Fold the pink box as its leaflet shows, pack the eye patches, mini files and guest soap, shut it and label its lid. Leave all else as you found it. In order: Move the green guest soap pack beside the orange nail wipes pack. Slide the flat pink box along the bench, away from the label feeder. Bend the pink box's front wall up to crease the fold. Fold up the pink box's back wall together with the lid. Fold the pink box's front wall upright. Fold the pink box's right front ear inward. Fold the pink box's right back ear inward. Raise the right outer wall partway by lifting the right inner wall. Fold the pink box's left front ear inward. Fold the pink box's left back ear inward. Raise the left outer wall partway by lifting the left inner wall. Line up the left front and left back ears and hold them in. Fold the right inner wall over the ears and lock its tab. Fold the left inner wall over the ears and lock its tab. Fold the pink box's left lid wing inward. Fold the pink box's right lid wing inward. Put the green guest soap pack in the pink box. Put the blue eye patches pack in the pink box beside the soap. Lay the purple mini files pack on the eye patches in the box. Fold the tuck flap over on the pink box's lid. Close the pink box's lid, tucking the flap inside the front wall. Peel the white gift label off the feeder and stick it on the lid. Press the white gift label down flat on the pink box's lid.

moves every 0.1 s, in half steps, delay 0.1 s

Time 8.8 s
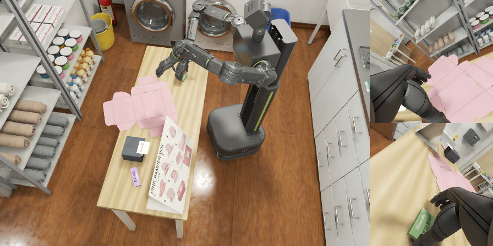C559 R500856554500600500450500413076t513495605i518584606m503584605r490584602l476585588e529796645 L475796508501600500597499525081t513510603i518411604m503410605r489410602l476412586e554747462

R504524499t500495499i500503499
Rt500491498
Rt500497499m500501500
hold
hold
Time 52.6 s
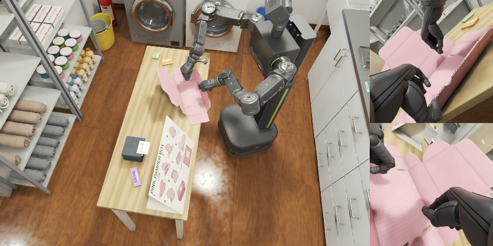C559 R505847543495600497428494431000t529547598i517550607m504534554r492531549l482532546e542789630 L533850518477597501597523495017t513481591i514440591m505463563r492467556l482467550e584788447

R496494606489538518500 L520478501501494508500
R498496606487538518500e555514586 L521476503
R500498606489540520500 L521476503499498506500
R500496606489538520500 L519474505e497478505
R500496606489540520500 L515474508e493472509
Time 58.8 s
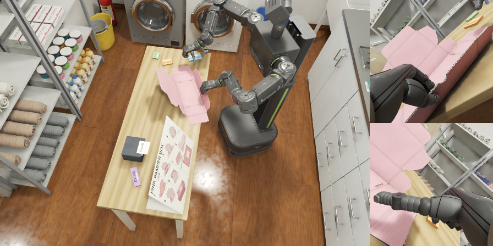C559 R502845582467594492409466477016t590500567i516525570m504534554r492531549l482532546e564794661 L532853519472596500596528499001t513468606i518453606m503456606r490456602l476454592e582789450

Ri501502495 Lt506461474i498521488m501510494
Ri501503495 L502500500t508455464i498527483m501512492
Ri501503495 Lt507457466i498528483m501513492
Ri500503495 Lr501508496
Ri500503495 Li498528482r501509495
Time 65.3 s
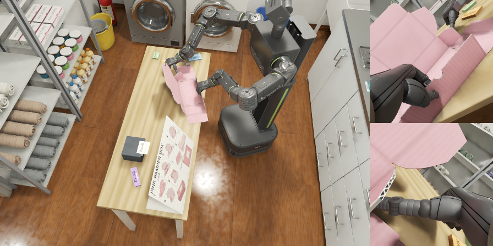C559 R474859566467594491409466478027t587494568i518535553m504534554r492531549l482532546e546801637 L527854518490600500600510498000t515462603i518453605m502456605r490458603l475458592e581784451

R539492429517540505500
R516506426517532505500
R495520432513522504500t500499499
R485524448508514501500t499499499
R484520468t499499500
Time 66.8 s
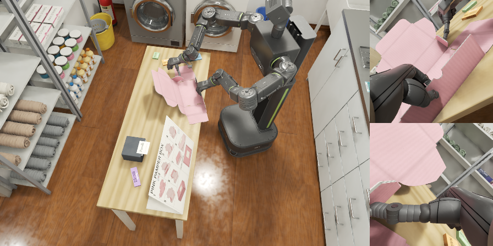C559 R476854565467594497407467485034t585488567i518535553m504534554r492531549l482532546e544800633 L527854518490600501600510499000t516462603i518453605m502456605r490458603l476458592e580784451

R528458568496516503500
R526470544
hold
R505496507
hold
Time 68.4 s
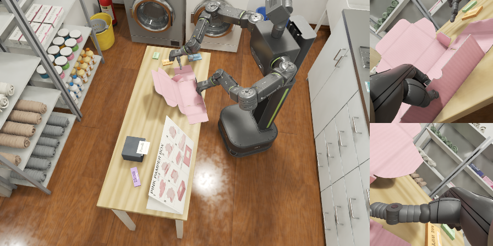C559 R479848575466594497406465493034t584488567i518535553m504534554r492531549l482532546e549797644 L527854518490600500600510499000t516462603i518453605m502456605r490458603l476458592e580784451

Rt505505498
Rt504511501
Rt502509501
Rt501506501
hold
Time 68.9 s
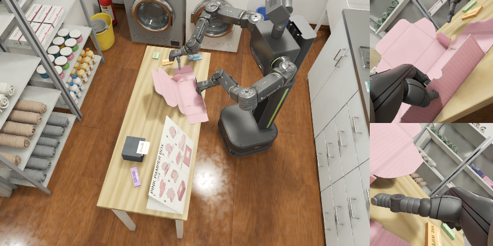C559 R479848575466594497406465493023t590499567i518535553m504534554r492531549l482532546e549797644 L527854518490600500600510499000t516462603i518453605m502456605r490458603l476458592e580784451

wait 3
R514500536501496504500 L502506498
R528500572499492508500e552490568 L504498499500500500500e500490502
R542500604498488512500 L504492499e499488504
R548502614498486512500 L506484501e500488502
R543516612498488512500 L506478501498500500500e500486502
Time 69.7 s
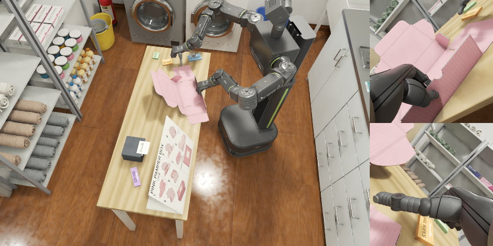C559 R482848586461592495408461489022t590499567i518535553m504534554r492531549l482532546e556796652 L527853518490600501600510498000t516462603i518452605m502456605r490459603l476459592e580783451

R533536602500490510500 L506474499
R520560580 L504476499500502500500i498529483r500505497
R507578556 L504476497
R501580530 L504476499500502502500
R502570510 L504476499r501502499
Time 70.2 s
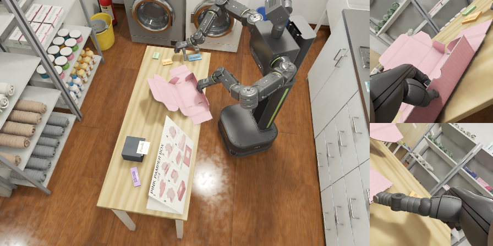C559 R487857603457590493411456484022t590499567i518535553m504534554r492531549l482532546e569797664 L528848518490599500599510497000t516461603i518452606m503457605r489461602l477460591e581781451

R506546487
R509524472 L504490499
R511508460
R511502458 L502500498t504461467i498530482r501504498
R508498466e481500485 L502508498500500498500
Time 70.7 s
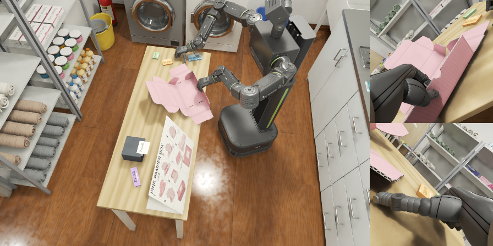C559 R488865600457590493411456485022t590499567i518535553m504534554r492531549l482532546e567801662 L528846519489599500599511497000t517461602i517451606m503457605r490461602l477460591e582779450

R502494477 L500518498499500496500
R498490488 L498526498
R495488493 L496530499499500494500
R495488495 L498530498
R495488495 L497530496501500494500
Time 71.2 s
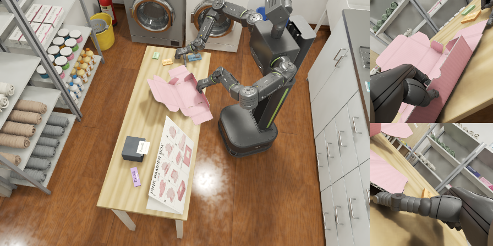C559 R487864596457590493411456484022t590499567i518535553m504534554r492531549l482532546e565801660 L527850518492600500600508497000t517461602i517451606m503457605r490461602l477460591e581781451

R495488493 L497530496501500494500r500502499
R495488493 L497528496
R497490494 L498520498499500496500
Li498531482r500501500
hold
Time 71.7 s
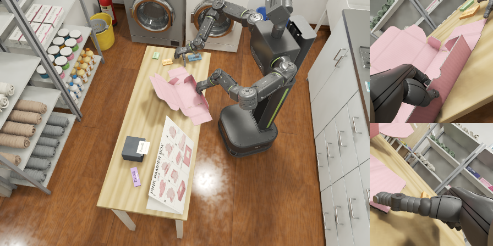C559 R487862595457590493411456484022t590499567i518535553m504534554r492531549l482532546e564800659 L527854518494600500600506497000t517461603i517452606m503457604r489462602l477460591e580783451

Lt503461467r500499500
Lt505461467i498529483r501501499
hold
R500498500 L500514498r501505497
R499492504500498500500 L500510498e497498505
R499484508500496500500 L500506498
R498476512 L500502498
R498474514500494500500 L500498500
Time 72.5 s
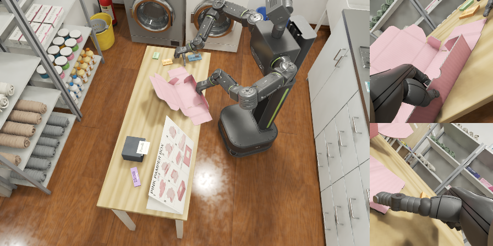C559 R486861596457590492412456484022t590499567i518535553m504534554r492531549l482532546e564800660 L527854518494600500600506496000t517461603i518452606m503457604r490462601l477460591e580783452

R495476519 L500494500500502498500
R493482521 L502492500500504500500
R490492522 L504492499500510500500
R488498524 L504492499500514500500
R486502523 L504494497500516500500r501502499
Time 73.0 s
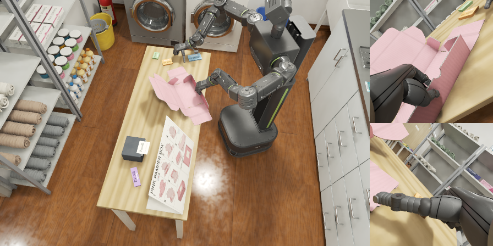C559 R485857600457590491412456481022t590499567i518535553m504534554r492531549l482532546e567798663 L526853518495600500600505494000t518461602i518452606m503458604r490463601l477460591e580782451

R486502523 L504496497500516500500
R489502516 L502498498500512500500
hold
L502498500
Lt502462467i498530482r500502499
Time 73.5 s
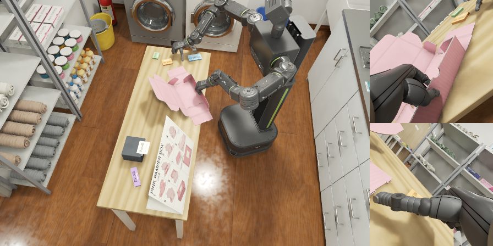C559 R482858603457590491412456481022t590499567i518535553m504534554r492531549l482532546e568798663 L527852518495600501599505485000t519460602i518451606m503459604r490464600l477460591e582781450

hold
hold
Lt502462468r500499501
hold
R504498499
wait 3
R478492463507496503500
R453486427515492504500
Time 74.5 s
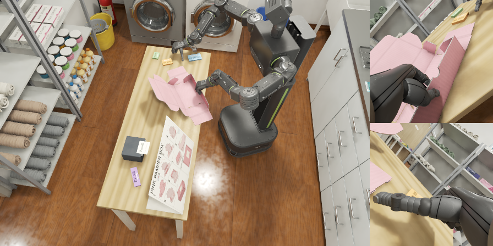C559 R482858604457590491412456481022t590499567i518535553m504534554r492531549l482532546e568798663 L527852518495600501599505485000t519460602i517451606m503459604r490464601l477460591e582781450

R433482394521490507500e411502418
R425480383526488508500
R425478381526488508500
R423478383526490508500
R418484390523490506500
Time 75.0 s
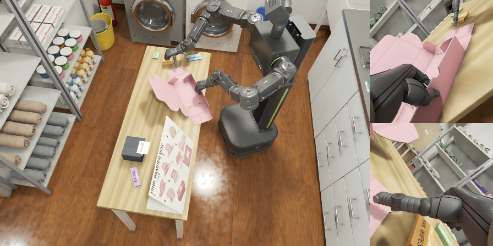C559 R468855584454589501415457469022t590499567i518535553m504534554r492531549l482532546e553798649 L526852518495600501599505485000t519460602i517451606m503459604r490464601l477460591e582781450

R414492401519492507500e434500375
R429510427
R452526455
R476538480
R493542497
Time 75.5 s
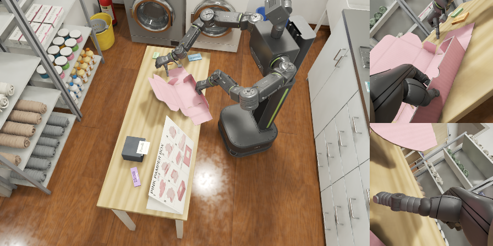C559 R454856569451587508418458461022t590499567i518535553m504534554r492531549l482532546e542799628 L526852518495600501599505485000t519460602i517451606m503459604r490464601l477460591e582781450

R510532510500504500500
R522516521500508500500
R531506529500512500500
R534502533500514500500 Lt501462468i498531482
R534500535500514502500t498499502e508498525
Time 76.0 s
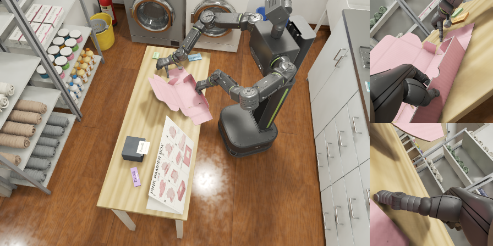C559 R456861571452587510416458465021t591501566i518535553m504534554r492531549l482532546e542803628 L527852518495600501599505485000t518460602i517451606m503459604r490464601l477460591e582781450

R534500535500514502500
R534500535502514502500t497498504
R534496535502514500500t496499506
R528468532500510498500t495500506
R524444534496504499500t494498505
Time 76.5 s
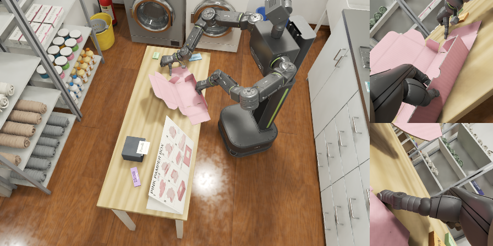C559 R463861578453587515413458473017t589504569i518535553m504534554r492531549l482532546e545802634 L527852518495600501599505484000t518460602i518451606m503458604r490463601l477460591e582781450

R535448551488500498500t498498500 Lr501502498
R554472570481498497500t503497497
R570498588475496496500t505499496e572490599 Lt501462469r501503498
R577512596473496494500t503498496
R580518600471496495500
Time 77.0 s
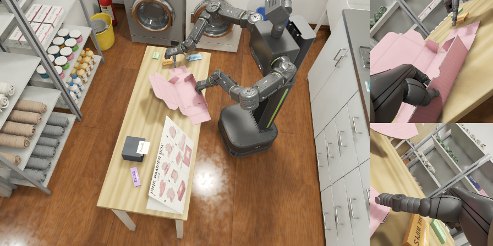C559 R472855590454589505413457478020t589501569i518535553m504534554r492531549l482532546e553799648 L527852518495600501599505484000t518460602i518451606m503458604r491463600l477460591e582781450

R577518596473496494500
R556512570481496495500t501499499
R533506539489498498500
hold
hold
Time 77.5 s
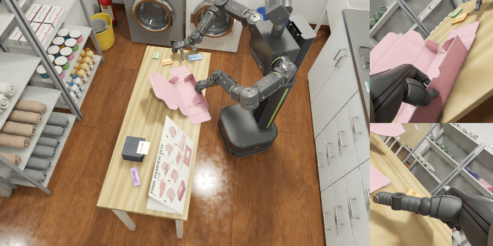C559 R483858604457590492412456482022t590499566i518535553m504534554r492531549l482532546e568797663 L527852518495600501599505485000t518460602i518451606m503458604r491463600l477460591e582781450

hold
hold
R484490491511494502500 L504492499500502500500
R466484481523490506500 L504484499
R451484472532486509500 L502478498500504498500
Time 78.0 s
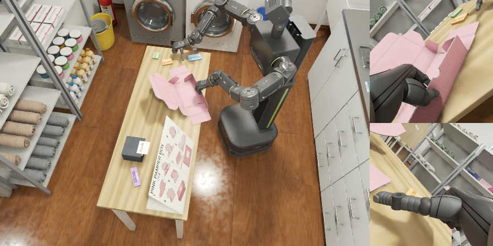C559 R482857604457590493412456480022t590500566i518535553m504534554r492531549l482532546e568797664 L527852518495600501599505484000t518460602i518451606m503458604r491463600l477460591e582781450

R450492470534486508500 L502474498500504498500
R464514478525488506500 L502474498500504498500
R481530485e471508472 L504474499500504500500
R497532492 Le502482502
hold
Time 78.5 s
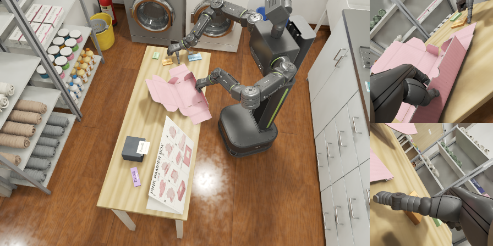C559 R474859600453588505416458465022t590500566i518535553m504534554r492531549l482532546e561798657 L527847518495600501598505481000t518460602i518451606m503458604r491464600l477460591e583778449

hold
L502498498
L502498498
hold
Lt500463469i498532481r500501499
hold
R507498491
R517498479
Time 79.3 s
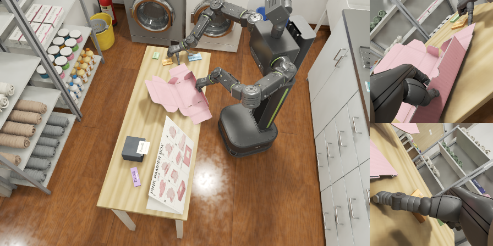C559 R474861600453588505416457465022t590500566i518535553m504534554r492531549l482532546e560799656 L527846518495600501598505481000t518460602i517451606m503458604r491464600l477460591e583776449

R525500465
R531500458
R526498461 L502504500
R516494473 L504512499r500501500
R507492483 L504522499
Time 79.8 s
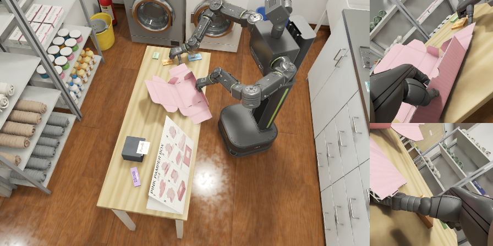C559 R478861594453588505416457465022t590500567i518535553m504534554r492531549l482532546e559800655 L527846518495600501598505481000t518460602i517451606m503458604r491464600l477460591e583776449

R500490488t502502498 L502526500
R498488490t502502498 L502530500
R497486492t502502497 L502530500
R497486492 L504530499
R497486494t500500498 L504530499
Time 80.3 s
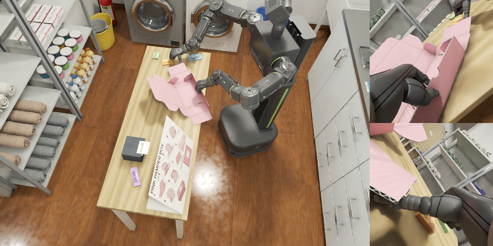C559 R478860592453588505417457465020t591501566i518535553m504534554r492531549l482532546e558799654 L527851518495600501598505481000t518460602i517451606m503458604r490464600l477460591e582780449

R497488494t499500501 L504524499
Rt498502504 L504516499
Rt497506507 Lr500502499
Rt496509506
hold
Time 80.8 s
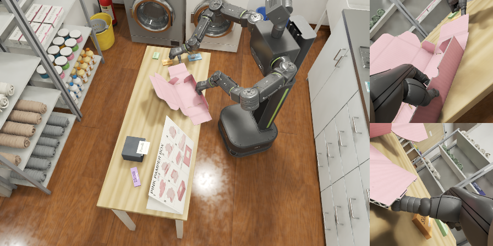C559 R478858591453588505417457465019t589503569i518535553m504534554r492531549l482532546e558799654 L527854518494600501598506481000t518460602i517451606m503459604r490464600l477460591e582782449

Rt501504498 Li498532480r500499501
Rt503499496
Rt503495494 Lt504462468i499530483r500499501
Rt503492492
R500498500t503493492
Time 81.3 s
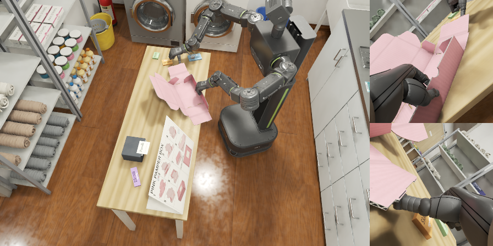C559 R477858591453588505417457465014t588508570i518535553m504534554r492531549l482532546e558799654 L527854518494600501598506481000t518460602i517451606m503459604r490464601l477460591e582782449

Rt503499495 L502514500
Rt502506498
Rt501511501
Rt499513503
Rt498513505
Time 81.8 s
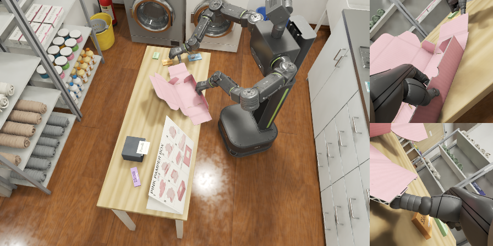C559 R477858591453588505417457465014t591507565i518535553m504534554r492531549l482532546e558799654 L527854518494600501598506481000t519459602i517451606m503459604r490463601l477460591e582782449

Rt497508505
R500500498498500500500t497500504
R495508497489500496500t499489501
R491514495477498494500t501482496
R488516490468498489500t502479490
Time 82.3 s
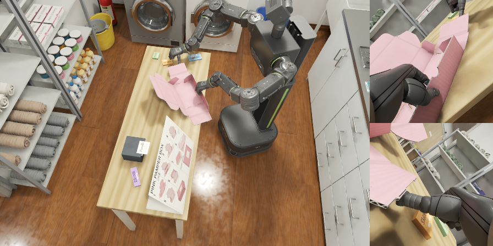C559 R477858591453588504417457466007t587514572i518535553m504534554r492531549l482532546e558799654 L527854518494600501598506481000t519459602i517451606m503459604r490463601l477460591e582782449

R491510485468496489500t503482487
R498492476476498492500t503490491
R507472468t503502498
R514456461t502505500e491478495
R517448457t503507497
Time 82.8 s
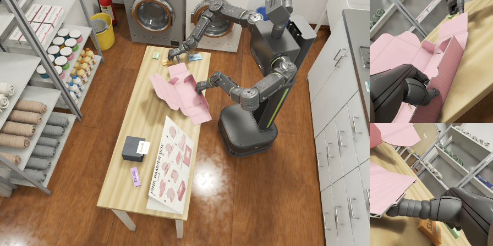C559 R476859587458590487415456472029t590492561i518535553m504534554r492531549l482532546e558800654 L527854518494600501598506481000t519459602i517451606m503459604r490463601l477460591e582782449

R520446448t504506494
R523446441t504504494
R525448433
R528454426t499500501
R529462422t498499503
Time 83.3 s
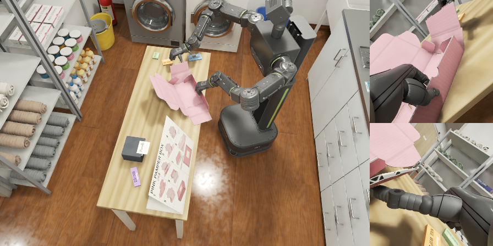C559 R480848577458590487415456472023t594498557i518535553m504534554r492531549l482532546e555796652 L527854518494600501598506481000t519459602i517451606m503459604r490463601l477460591e582782449

R531472420e466492457
R531484418
R528492426
R509496480t500501500
R485494543t500501500
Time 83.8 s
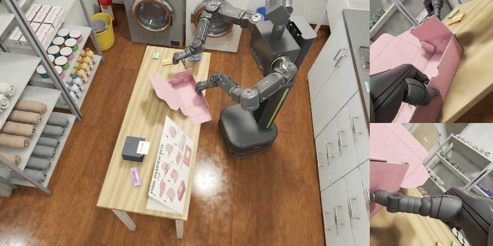C559 R486843562458590487414456472025t591497562i518535553m504534554r492531549l482532546e549796644 L527854518494600501598506481000t519459602i517451606m503459604r490463601l477460591e582782449

R464496597e540486558
R454496623e550484567
R451486628t499499501e551476564
R455474619t499498502
R468474587t499498501
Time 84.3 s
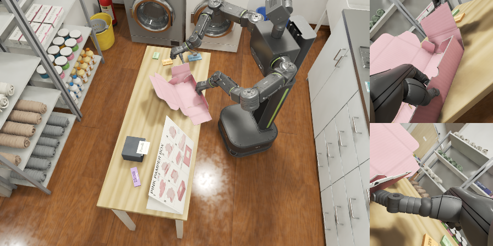C559 R480842577459590487414456472024t591497562i518535553m504534554r492531549l482532546e555793652 L527854518494600501598506481000t519459602i517451606m503459604r490463601l477460591e582782449

hold
R493492519
hold
hold
hold
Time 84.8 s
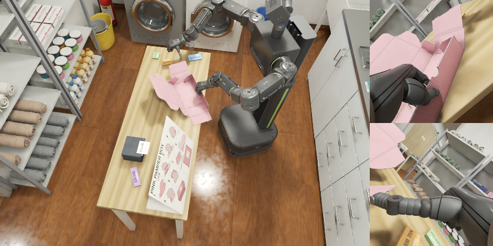C559 R476839588458590487414456472026t590495563i518535553m504534554r492531549l482532546e560791657 L527854518494600501598506481000t519459602i517451606m503459604r490463601l477460591e582782449

Rt492498511i499497511m500499515r499498514l502496509
Rt473497528i500505536m499523545r498517544l501501531
Rt451497535i501532549m499547548r495553550l497528544
Rt435498527i502555536m499554531r498554534l489558528
Ri500545514r500538508l494550509
Rt474500503i499525499m500516499r501516499l500526496
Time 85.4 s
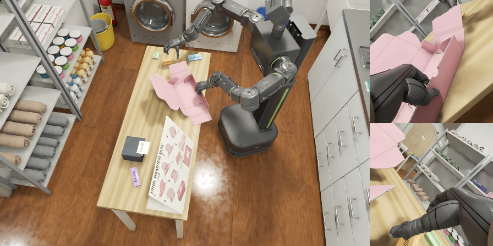C559 R476839588458590487414456472066t540490600i519563605m503573606r488573604l475557593e560791657 L527854518494600501598506481000t519459602i517451606m503459604r490463601l477460591e582782449

Rt491500500m500506499r500509499l502508496
Rt496499500i500504499r500505499l501506497
hold
hold
hold
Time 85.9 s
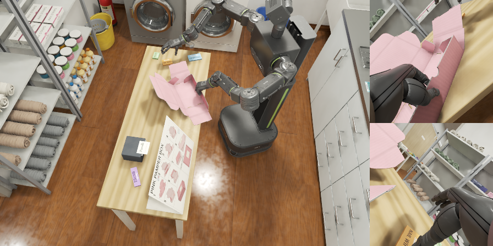C559 R476839588458590487414456472080t513489603i518589604m503590605r489590602l476587587e560791657 L527854518494600501598506481000t519459602i517451606m503459604r490463601l477460591e582782449

L500500500500500500500
hold
hold
hold
hold
L502498500500500500500
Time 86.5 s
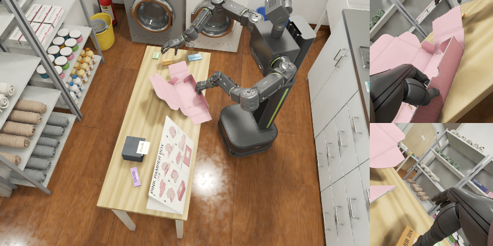C559 R476839588458590487414456472080t513489603i518589604m503590605r490590602l476588586e560791657 L526854518494600501598506481000t519459602i517451606m503459604r490463601l477460591e582782449

hold
hold
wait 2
Lt500478487i500517493m501506497
Lt500501500i500501500m500501500
Li499499500m500499500r500499500l500499500
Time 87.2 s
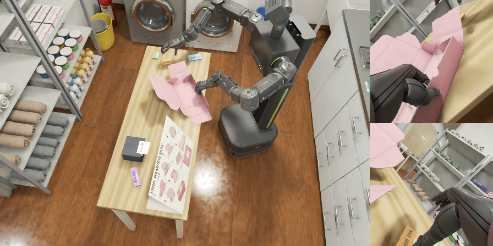C559 R476839588458590487414456472080t513489603i518589604m503590605r490590602l476588586e560791657 L526853518494600501598506480000t520460602i518450606m503458604r490463601l477460591e582782449

Lt499501500i499499500m500498500r500498500l500498500
Lt499500499i500498499m500497499r500497500l500497500
Lt499501499i500498499m500497499r500496500l500496500
Lt497510501i500493499m500490501r500487501l499488501
Lt494517501i500489499m500488502r500485501l499487501
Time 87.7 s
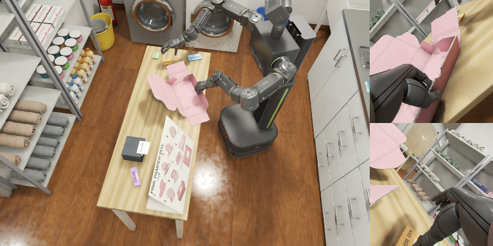C559 R476839588459590487414456472080t513489603i518589604m503590605r490590602l476588586e560791657 L526854518494600501598506481001t520464602i517447606m503455603r490459601l477456591e582782449

Li501494500m500490502
Lt496507501i501500500r500491500l500493500
Ll501495499
Li500503500m501499500
hold
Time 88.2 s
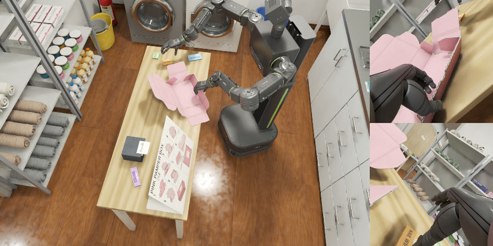C559 R476839588458590487414456472080t513489603i518589604m503590605r490590602l476588586e560791657 L526854518494600501598506481024t513479604i518441605m503443605r490442602l477441592e582782449

hold
R525496480502494498500t500505501i500495501m500494500r500494500l501496502 L511484502501486504500
R548494461503490493500t500511501i500489501m500489500r500489500l501492504 L517468505499472508500
R568492446505486491500t500512501i500487501m500488500r500488500l501492504 L521450507500460514500
R575492441504484489500t500513500i500489500m500488500r500488500l500494503 L524440500501458518500e491482516
R577492438506482489500t500512500i500489500m500488500r500488500l500492502 L522444476499458520500e501464504
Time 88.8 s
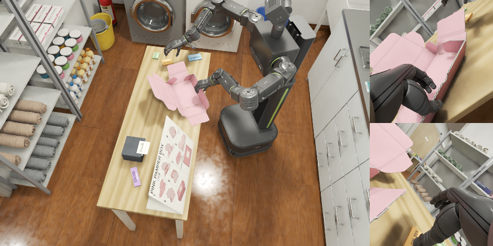C559 R481839583461591486414459468067t513499605i518578606m503579605r490580602l477581589e560790657 L528850519491600500599509492024t513479605i517443605m504443605r490442602l477440591e582782450

R575492439506482489500t500512500i500489500m500488500r500488500l500489502 L523456443499462518500e517446493
R577492438506482489500t500511500i500489500m500489500r500489500l500489501 L521476407499468516500e541450467
R577492438506484487500t501513498i500495499m500497499r500495500l500493500 L520492381498472514500e562470445
R577490438506484487500t500499500i500498500m500499500l500499500 L520504365496476513500
R577492438506484487500t500501500i500498500m500498500r500498500l500496500 L521510359496478513500
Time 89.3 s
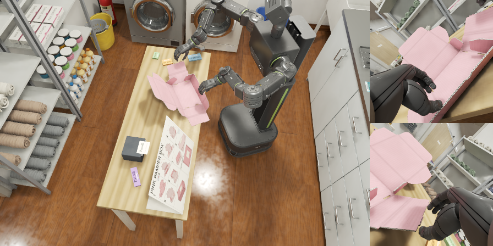C559 R496837572470594486416467457032t513518604i518562605m503563605r490563602l477566592e559789656 L531842508478598496596522516024t513479605i517443605m504443605r490442602l477440591e586774446

R577492438506482489500t501513497i500491498m500495499l500497500e478484475 L518512357496480513500
R575492439506482489500t500501500i500499500m500498500l500499500 L521512359496480513500
R577492438506482489500t500508498i500496499m500497499l500499500 L519512359496480513500e614540432
R572492443506484489500t499493502i500504501m500500501 L518510365496480513500e610548445
R554494458t499495501 L514508400
